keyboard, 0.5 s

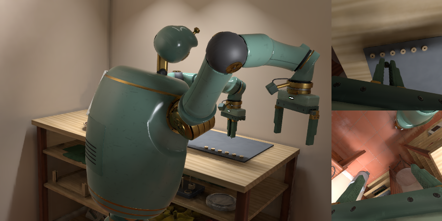R 373 287 1036, 0 100 0, -47 0 88, 110. L 310 458 1613, 1 100 -1, -51 1 86, 12. Base. Camera 565, 1 22 98, 100 -5 0

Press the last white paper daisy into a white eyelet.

L> a101 r2 w60 q3 x12
